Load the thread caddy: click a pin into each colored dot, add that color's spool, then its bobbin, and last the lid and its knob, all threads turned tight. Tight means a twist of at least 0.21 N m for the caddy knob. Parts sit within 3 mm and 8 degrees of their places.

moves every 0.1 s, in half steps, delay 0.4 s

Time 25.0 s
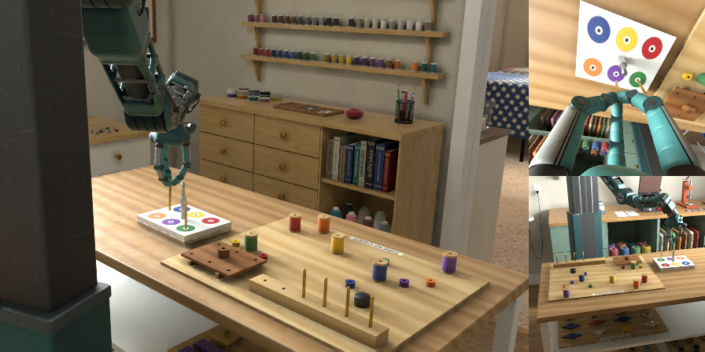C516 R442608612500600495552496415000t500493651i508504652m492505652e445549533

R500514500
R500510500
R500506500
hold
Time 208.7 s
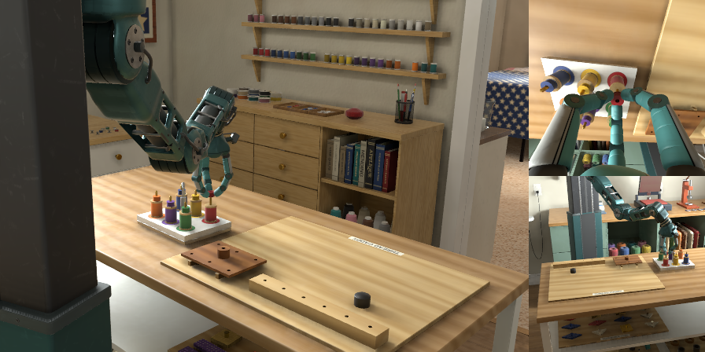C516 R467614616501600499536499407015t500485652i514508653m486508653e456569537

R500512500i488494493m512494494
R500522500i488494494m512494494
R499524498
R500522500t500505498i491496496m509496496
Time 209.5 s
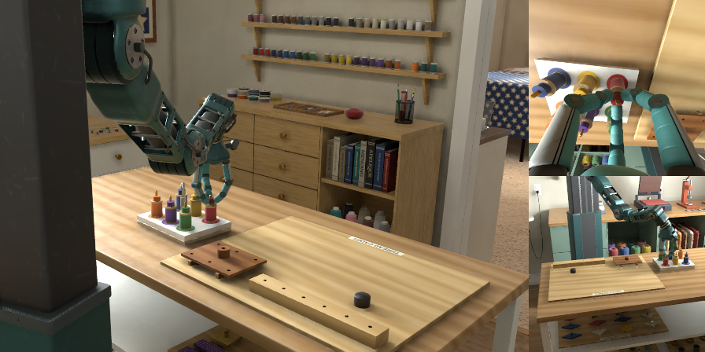C516 R467619616501600499536499407015t500485652i514508652m486508652e456569537

Rt500498499i502501499
Rt500496500i504502500m496502500
R500500500i503502500m497502500
R500494500t500497500m498501500
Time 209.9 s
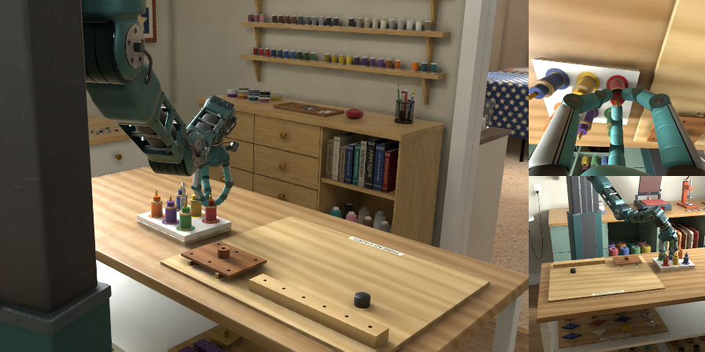C516 R467619616501600499537499407019t500483653i515509653m484509652e456569537

R501476497t500498500
R503454492
R509438472
R514438448500502500500t500496500i504502500m497502500
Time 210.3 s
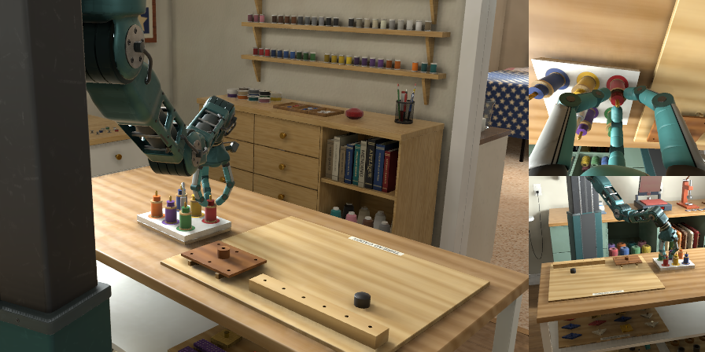C516 R467619616501600499537499407026t500480652i519511652m481511652e456569537

R520460423500504500500t500494500i505503500m495503500
R524484406498506501500
R524512402499506503500
R522530402499506503500
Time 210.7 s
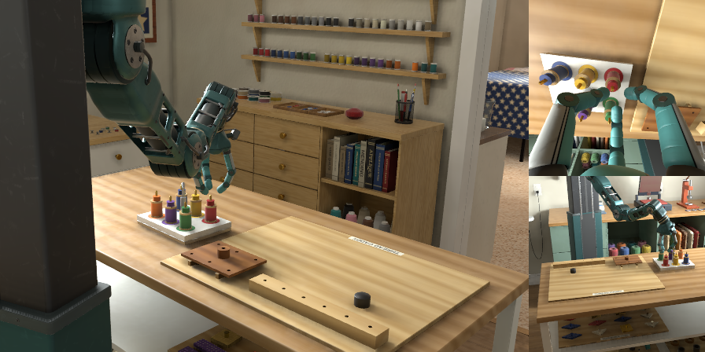C516 R468607610501600500536500407028t500478652i519511652m481511652e457572534

R521542405498506501500
R518544409497506499500
R516542409498508501500
R516538414498508501500
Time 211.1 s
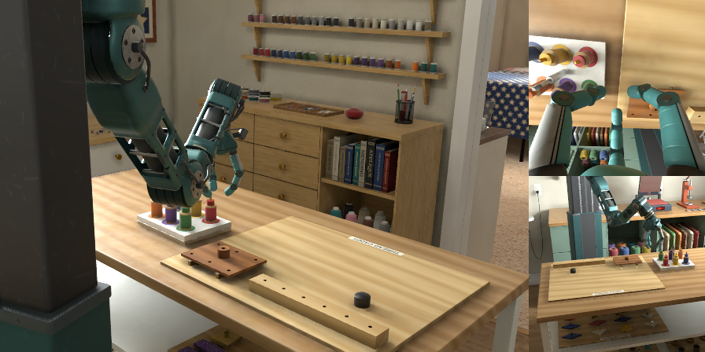C516 R473608590500600501532501405039t500473652i524514652m476514652e458584520

R515532421500508500500
R512524433500506500500
R507518453498504501500
R504516470498504501500
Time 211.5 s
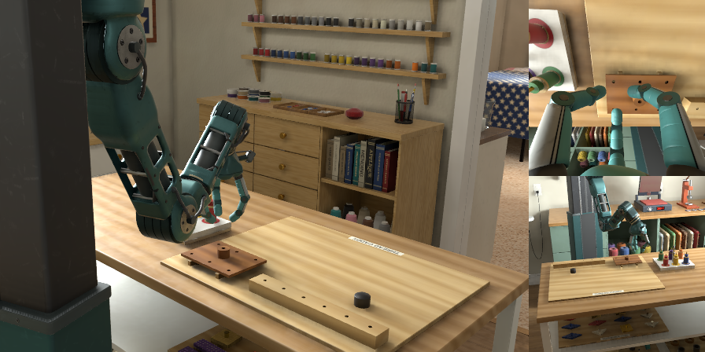C516 R477617570500600500527500404039t500473652i524514652m476514652e455593503

R502510486
hold
hold
R500512500
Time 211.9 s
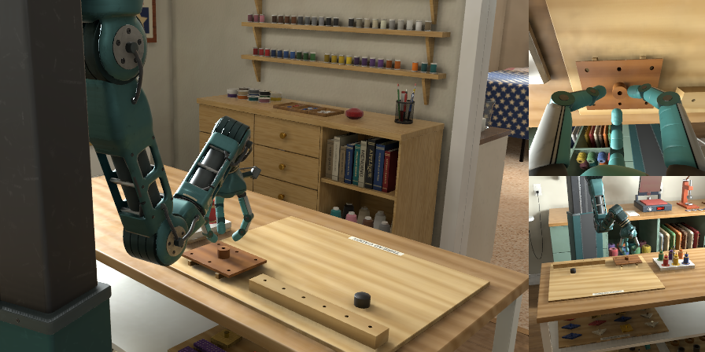C516 R478621559500600500523501403039t500473652i524514652m476514652e453597494

R499524498
R499530498
R499526498
R500520500
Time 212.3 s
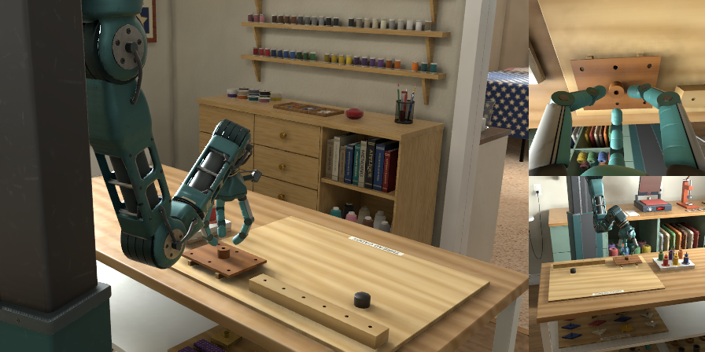C516 R479622559500600500523500403039t500473652i524514652m476514652e452597493

R500516500t500502500i498499500m501499500
Rt500504500i496498500m503498500
R500502500500498500500t500504500
Rt500504500i496498500m503498500
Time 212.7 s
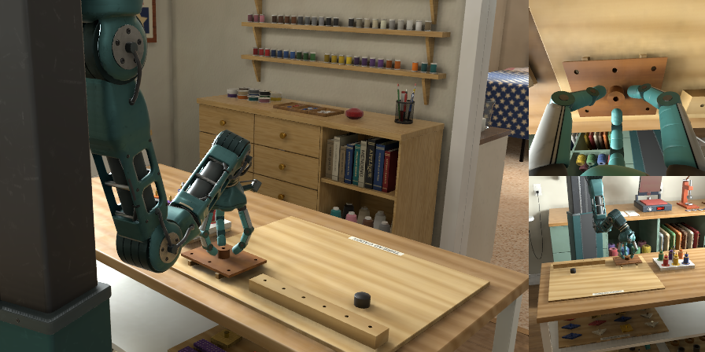C516 R478628558500600500523500403039t500473652i524514652m476514652e451598491

R500500500t500504500i496498500m503498500
Rt500504500i496498500
Rt500505500i496498500m503498500
R500496500t500505500i496498500m503498500
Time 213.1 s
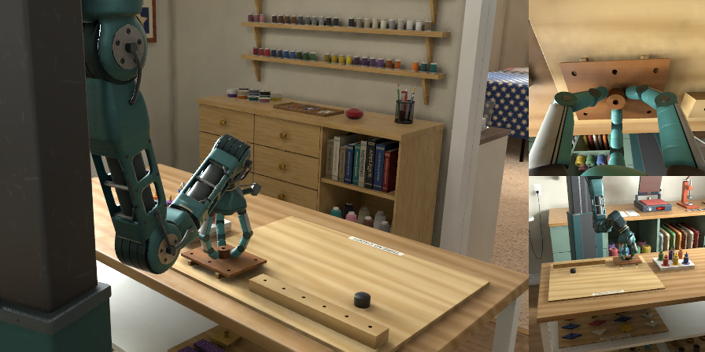C516 R478629559500600500524500403031t500477652i520512652m479512652e451598490

R500492500t500501500i499500500m499500500
R500482500500502500500t500507496i491495495m508495496
R500474500t500514492i482489489m517490490
R500470500t500519490i476486484m524486486
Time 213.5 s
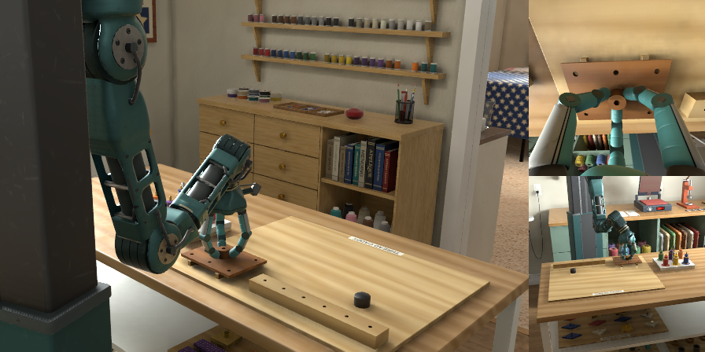C516 R478629559500600500524500403025t500480653i517510653m481511652e451598490

R500470500m522487487
R500480500
R500492500
hold
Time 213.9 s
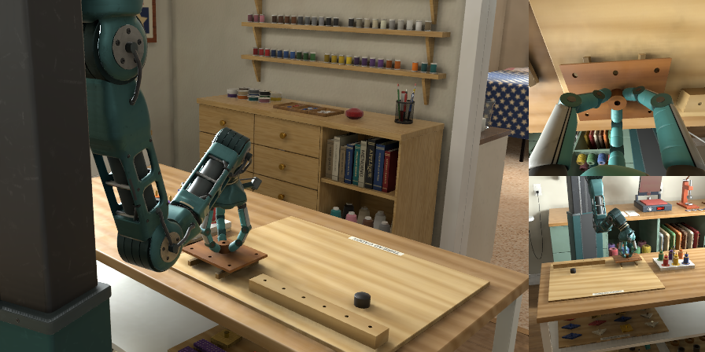C516 R478624558500600500523500403021t500482651i516509652m483510651e452598492

hold
R498476505
R494454516
R483446545
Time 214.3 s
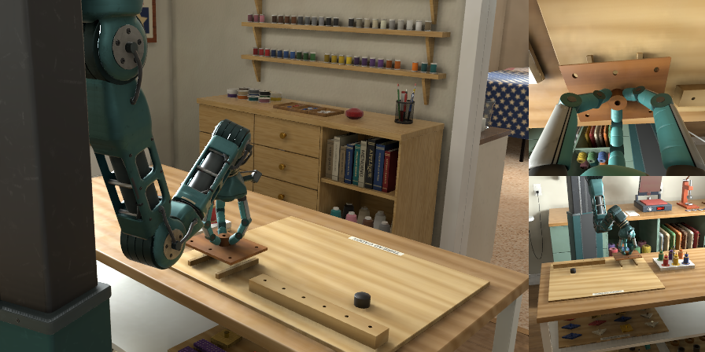C516 R478621559500600500523500403021t500483651i516509652m483510651e452597493

R471452572499498498500
R461460590
R457466596
R456468597m521489488
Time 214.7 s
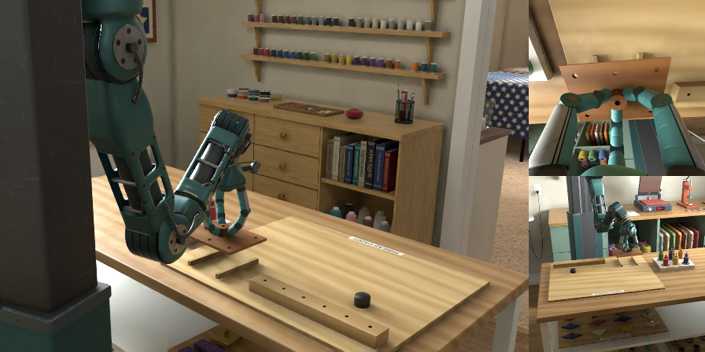C516 R477614563500600500523500403021t500483651i516509652m483510651e455595499

R457466594500502500500
R456464592
R453464591500502500500
R451472592500504500500t500516492m521489488
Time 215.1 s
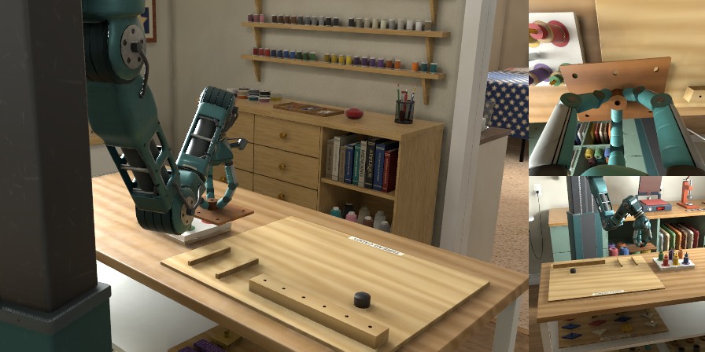C516 R468606583501600499524499403021t500483651i516509652m483510651e455587516

R449480591m521489488
R454494579502504499500m521489488
R462506567502504499500m521490488
R473518547503504501500i476486485m521490488
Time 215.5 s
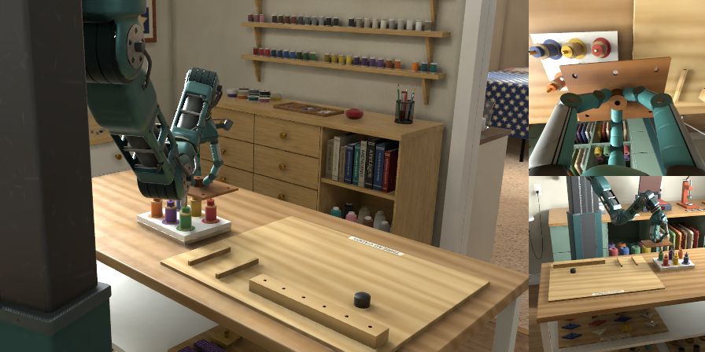C516 R458599603501600498522498402021t500483651i516509652m483510651e451576532

R484522527m521490488
R494516511m521490488
Rm521490488
Rm521490488
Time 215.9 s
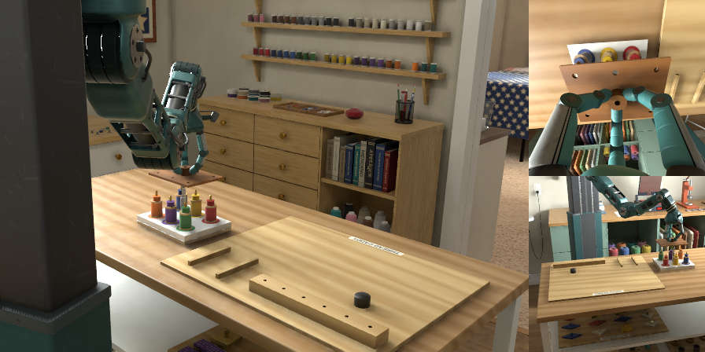C516 R450600618501600498519498402021t500482651i516509652m483510651e446566541

Rm521490488
Rm521490488
R502506499m521490488
R502514499500502500500i476486484m521490488
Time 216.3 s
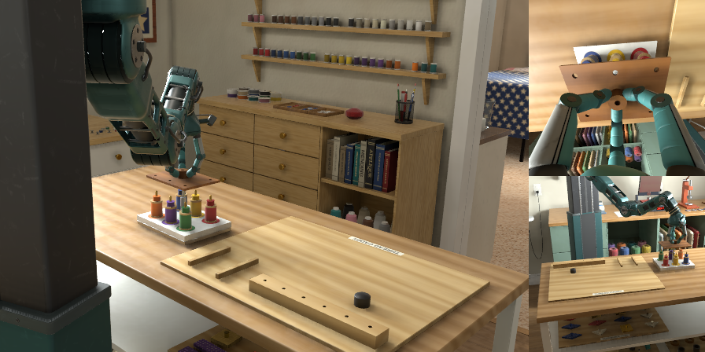C516 R449602619500600499519499402021t500482651i516509652m483510651e446566541

R502516499m521490488
R500514500m521490488
R500508500m522490488
Rm522490488
Rm522491488
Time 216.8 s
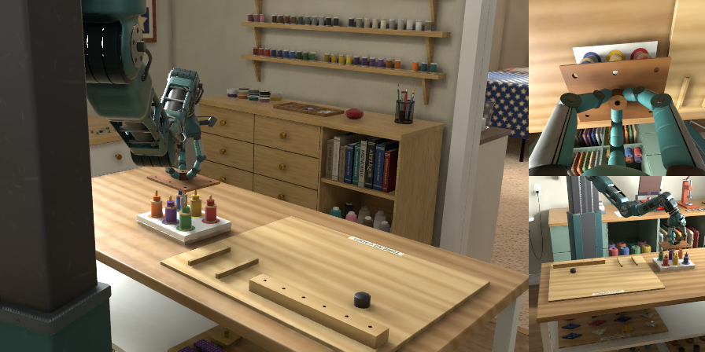C516 R449604619500600499518499402021t500482651i516509652m483510651e446567540

Rm522491488
R500502500m522491488
R500512500m522491488
R500524500m522491488
R500526500m522491488
R500524500m522491488
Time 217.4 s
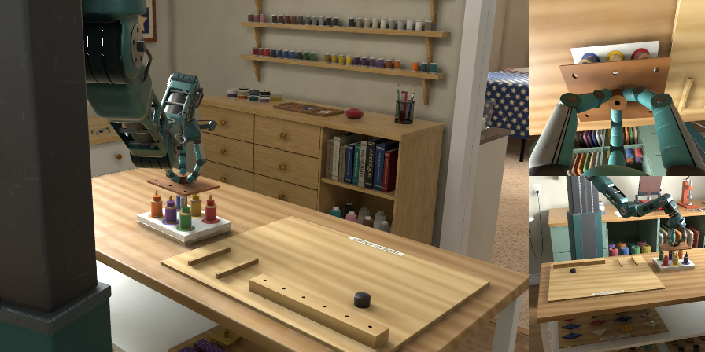C516 R449605619500600499518499402021t500482651i516509652m483510651e446567540

R500520500m522491488
R500518500m522491488
R500512500m522491488
Rm522491488
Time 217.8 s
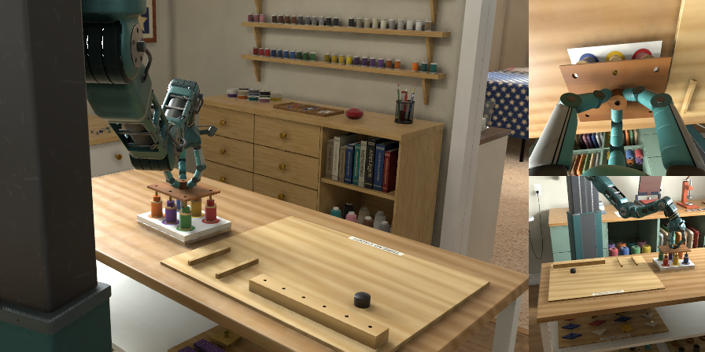C516 R449610619500600499518498402021t500482651i516509652m483510651e446569539

Rm522491488
Rm522491488
Rt500512494i481489489m517493492
Rt500504498i493496497m506498498
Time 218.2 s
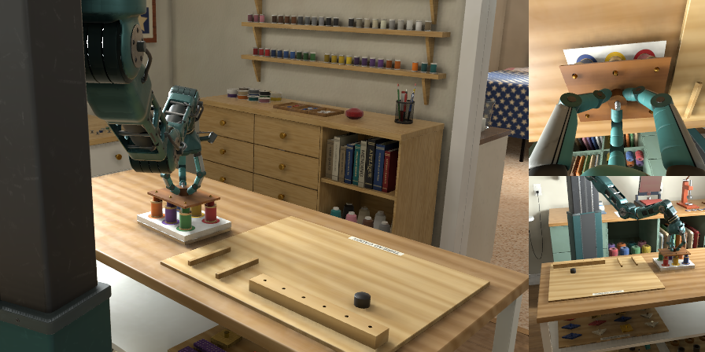C516 R449613619500600499518499402021t500482651i516509652m483510651e446569539

Rt500499500i501500500m499500500
R500500500t500499500
Rt500498500i501501500m499501500
Rt500498500i501501500m498501500
Rt500497500i502501500m497502500
Ri503501500
Rt500498500m499501500
Rt500498500i502501500
Rt500498501m500500501
R502498499t500498501i501501500m499500501
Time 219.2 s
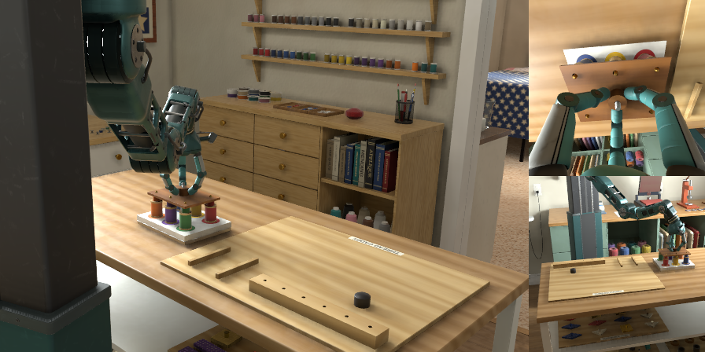C516 R449613619500600499518499402029t500478652i519511652m480512651e446569539

R502494499
R500472500t500499500
R502448499
R513426490
R531420477500504500500t500497500i502501500m498501500
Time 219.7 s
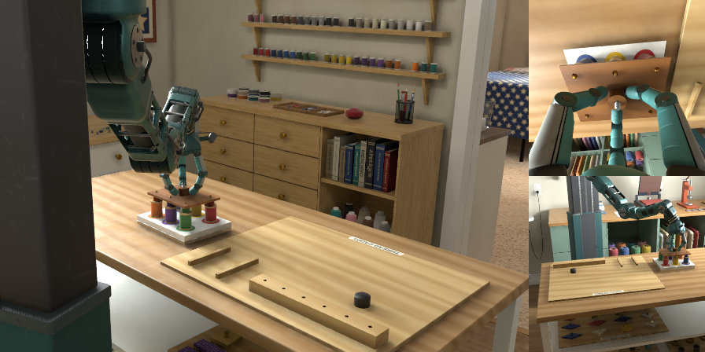C516 R449613619500600499518499402034t500475653i522513652m478513652e446569539

R557440457500508500500t500495500i504502500m496502500
R577474442498512501500
R586500433498514501500m497502500
R587510430498514501500
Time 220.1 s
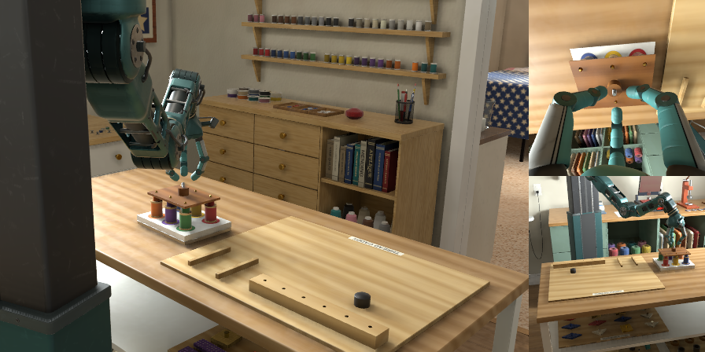C516 R452599617500600499517499401035t500474653i522513652m478513652e448567540

R585518429499514498500
R583520430499514498500
R582524428498516501500
R581524427498518501500
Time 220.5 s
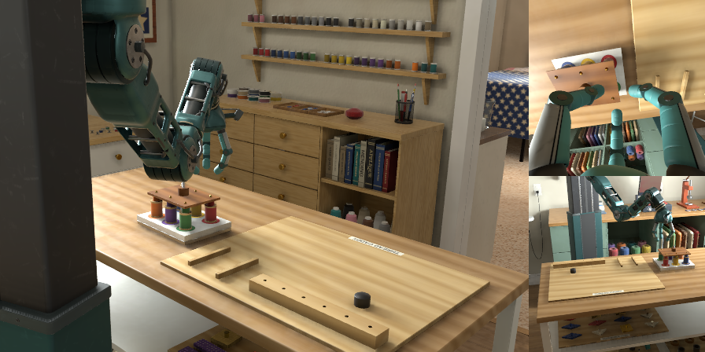C516 R470596603500600499507499400044t500470653i526515652m474515652e456574532

R578526426500518500500
R577528426500518500500
R576528425499518498500
R575528423499518498500
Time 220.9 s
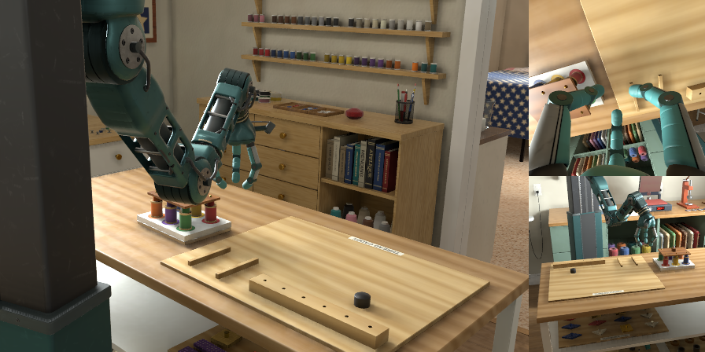C516 R487601588500600499495499400044t500470653i526515652m474515652e463581522

R574528421500518500500
R572528422500520500500
R570528421499520498500
R570528421499520498500
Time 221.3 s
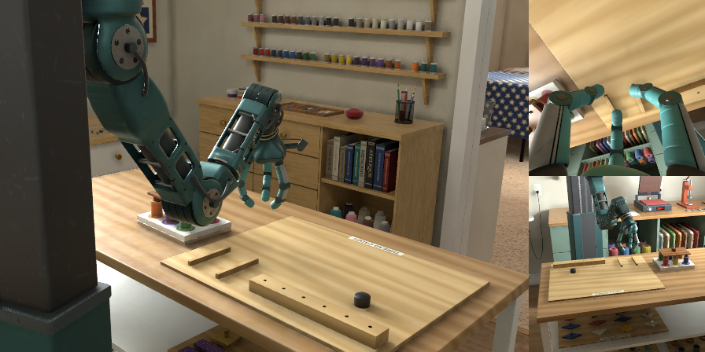C516 R504607571500600500482500402044t500470653i526515652m474515652e468586510

R571526418500522500500
R568524417500522500500
R567522415499522498500
R566520413499520498500
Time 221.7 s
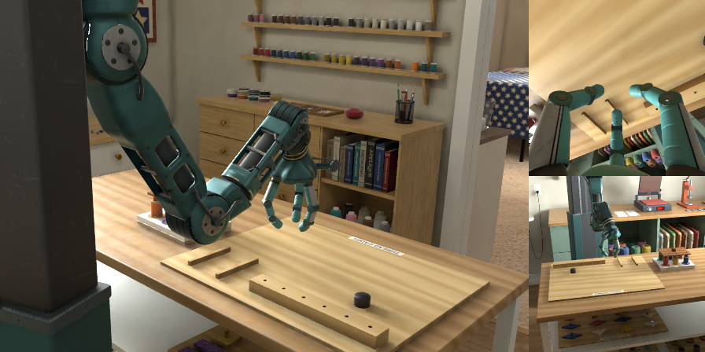C516 R519613554500600500467500405044t500470653i526515652m474515652e471590500

R565522414498520501500
R561522416498520501500
R555522423499518498500
R546524436499516498500
